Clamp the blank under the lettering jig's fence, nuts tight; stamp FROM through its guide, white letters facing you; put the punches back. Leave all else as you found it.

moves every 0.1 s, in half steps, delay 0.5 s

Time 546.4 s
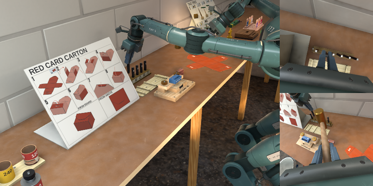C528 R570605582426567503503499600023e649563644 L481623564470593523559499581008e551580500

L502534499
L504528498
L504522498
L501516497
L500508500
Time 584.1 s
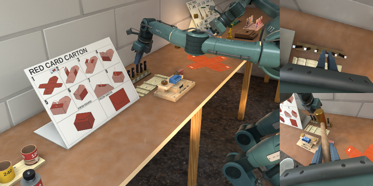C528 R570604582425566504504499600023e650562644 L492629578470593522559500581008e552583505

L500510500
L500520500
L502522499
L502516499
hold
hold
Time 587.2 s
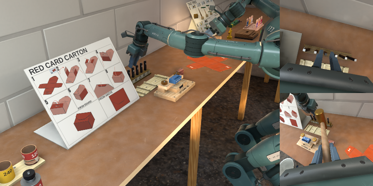C528 R570604582425566504504499600023e650562644 L486630572470593523559500581022e551583501

L500514500500498500500
hold
hold
hold
hold
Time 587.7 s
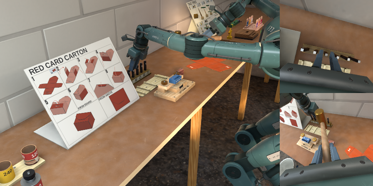C528 R570604582425566504504499600023e650562644 L486635571470593522558500581022e551585501

L502498499500500500485
hold
hold
L500500500
hold
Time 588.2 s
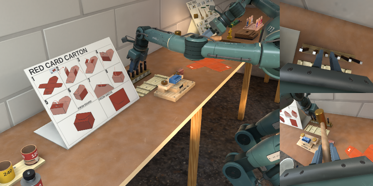C528 R570604582425566504504499600023e650562644 L486636572469593522558500582022e551586501

hold
hold
hold
hold
hold
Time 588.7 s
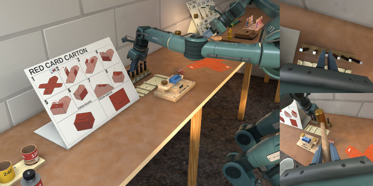C528 R570604582425566504504499600023e650562644 L486636572469593522558500582009e551586501

hold
L500494500
L500470500
L500438500
L505418498
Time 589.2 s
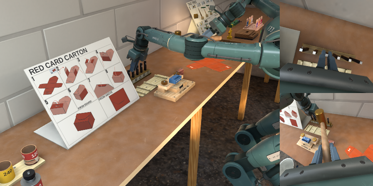C528 R570604582425566504504499600023e650562644 L486636572469593522558500582009e551586501

L513412494
L533420486e496454460
L557436475e489458430
L580462463e486474408
L595484457500502500500e488486403
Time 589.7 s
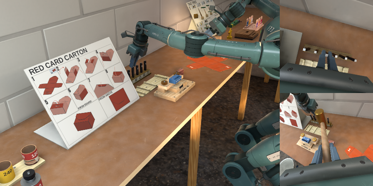C528 R570604582425566504504499600023e650562644 L486628572469593522558500582009e551583502

L602498453e495488408
L604500454
L603500455
L603502455
L603502455499502498500
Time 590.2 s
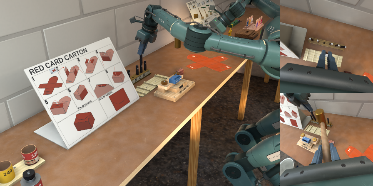C528 R570604582425566504504499600023e650562644 L500612566469593522558500582009e550573489

L597502458e509492450
L579504466
L557510475
L530508489
L511504495
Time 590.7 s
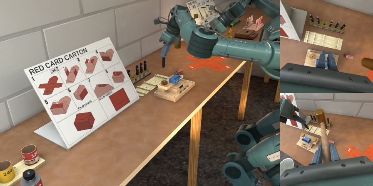C528 R570604582425566504504499600023e650562644 L527612554469593522559500581009e550572469

hold
L502500499
hold
hold
L500520500502500499500
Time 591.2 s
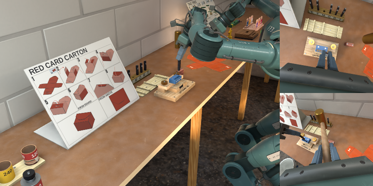C528 R570604582425566504504499600023e650562644 L542614547470593522559500581009e551571461

L502540499
L501542497
L499528498
L500514500
hold
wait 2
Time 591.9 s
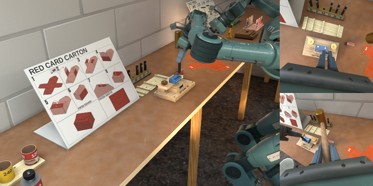C528 R570604582425566504504499600023e650562644 L542618547470593522559499581009e551573460

L502510499
L502522499
L502528499
L502528499
L502522499
L502516499e500500500
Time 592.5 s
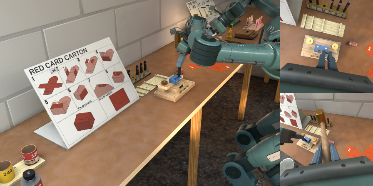C528 R570604582425566504504499600023e650562644 L542622547470593522559499581009e551575460

L502508499
hold
hold
L502502499500500500514
hold
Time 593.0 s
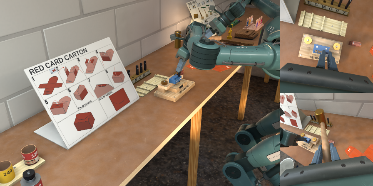C528 R570604582425566504504499600023e650562644 L542629547470593523559499581009e550578460

hold
L500498500
hold
hold
hold
L499470498
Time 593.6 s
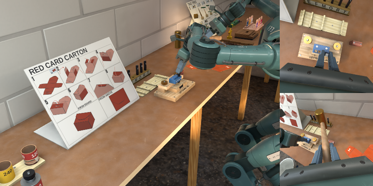C528 R570604582425566504504499600023e650562644 L542630547470593523559500581017e550578460

R500492496 L495444493
R498486470500500511500 L477450468
R494480441499500518500 L458474440
R491476414501498522500 L444490422
R492476406501498523500 L443496420
